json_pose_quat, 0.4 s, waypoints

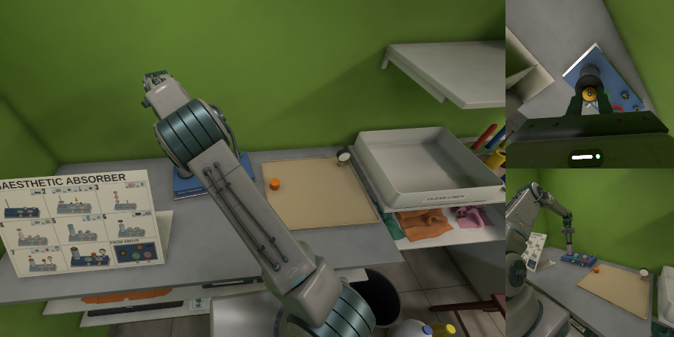R 636 304 185, 0 0 -100, 85 -53 0, 25. Base. Camera 2 139 723, 67 -10 -73, -15 -99 0
{"arm": {"position": [0.636, 0.304, 0.185], "rotation": [0.001, -0.875, -0.483, 0.002], "gripper": 0.025}, "base": [0.000, 0.000, 0.000]}

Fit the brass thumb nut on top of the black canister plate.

{"arm": {"position": [0.636, 0.304, 0.184], "rotation": [0.004, -0.906, -0.422, 0.004], "gripper": 0.000}, "base": [0.000, 0.000, 0.001]}
